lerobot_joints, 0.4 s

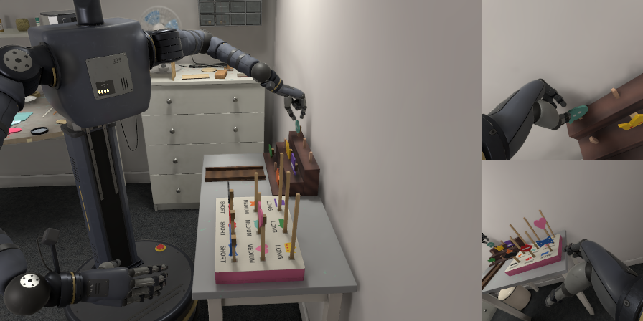R joints 41 44 -54 59 140 -65 -33, 545 -211 126, -39 80 -46, 88 47 8, 96, tips 15 -12 123, 21 106 124, 4 106 125, -13 107 122, -28 104 102. L joints 102 123 -119 118 28 -49 70, 318 633 188, 14 15 -98, -65 -73 -21, 5, tips 15 -33 125, 16 -61 126, 6 -44 74, -10 -40 66, -21 -39 60. Torso joints 676. Base. Camera 1164 -497 719, -64 62 -46, 70 71 -1
{"right_j1.pos": 41.3, "right_j2.pos": 44.4, "right_j3.pos": -54.1, "right_j4.pos": 58.7, "right_j5.pos": 140.1, "right_j6.pos": -64.9, "right_j7.pos": -33.1, "right_grip.pos": 100, "right_thumb_x.pos": 15.0, "right_thumb_y.pos": -12.1, "right_thumb_z.pos": 123.1, "right_index_x.pos": 21.1, "right_index_y.pos": 105.7, "right_index_z.pos": 124.2, "right_middle_x.pos": 4.0, "right_middle_y.pos": 106.3, "right_middle_z.pos": 125.3, "right_ring_x.pos": -12.5, "right_ring_y.pos": 106.7, "right_ring_z.pos": 121.6, "right_little_x.pos": -28.1, "right_little_y.pos": 104.4, "right_little_z.pos": 102.2, "left_j1.pos": 101.7, "left_j2.pos": 122.7, "left_j3.pos": -118.9, "left_j4.pos": 118.4, "left_j5.pos": 28.1, "left_j6.pos": -49.2, "left_j7.pos": 70.3, "left_grip.pos": 5, "left_thumb_x.pos": 15.1, "left_thumb_y.pos": -32.7, "left_thumb_z.pos": 124.7, "left_index_x.pos": 15.6, "left_index_y.pos": -61.1, "left_index_z.pos": 125.7, "left_middle_x.pos": 6.1, "left_middle_y.pos": -43.6, "left_middle_z.pos": 74.1, "left_ring_x.pos": -9.7, "left_ring_y.pos": -40.3, "left_ring_z.pos": 65.8, "left_little_x.pos": -21.0, "left_little_y.pos": -39.2, "left_little_z.pos": 59.6, "t1.pos": 675.9, "forward.pos": 0.0, "left.pos": 0.0, "turn_left.pos": 0.0}

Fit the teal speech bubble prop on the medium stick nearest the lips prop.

{"right_j1.pos": 41.3, "right_j2.pos": 44.4, "right_j3.pos": -54.2, "right_j4.pos": 58.7, "right_j5.pos": 140.1, "right_j6.pos": -64.9, "right_j7.pos": -33.1, "right_grip.pos": 100, "right_thumb_x.pos": 14.9, "right_thumb_y.pos": -12.0, "right_thumb_z.pos": 123.1, "right_index_x.pos": 21.1, "right_index_y.pos": 105.6, "right_index_z.pos": 124.2, "right_middle_x.pos": 3.9, "right_middle_y.pos": 106.3, "right_middle_z.pos": 125.3, "right_ring_x.pos": -12.6, "right_ring_y.pos": 106.7, "right_ring_z.pos": 121.6, "right_little_x.pos": -28.1, "right_little_y.pos": 104.3, "right_little_z.pos": 102.2, "left_j1.pos": 102.2, "left_j2.pos": 122.4, "left_j3.pos": -120.4, "left_j4.pos": 118.0, "left_j5.pos": 26.8, "left_j6.pos": -49.1, "left_j7.pos": 71.6, "left_grip.pos": 5, "left_thumb_x.pos": 14.9, "left_thumb_y.pos": -32.5, "left_thumb_z.pos": 124.7, "left_index_x.pos": 15.5, "left_index_y.pos": -61.0, "left_index_z.pos": 125.7, "left_middle_x.pos": 6.0, "left_middle_y.pos": -43.6, "left_middle_z.pos": 73.7, "left_ring_x.pos": -9.7, "left_ring_y.pos": -40.3, "left_ring_z.pos": 65.8, "left_little_x.pos": -20.7, "left_little_y.pos": -39.2, "left_little_z.pos": 59.7, "t1.pos": 675.8, "forward.pos": -0.1, "left.pos": 0.0, "turn_left.pos": 0.0}
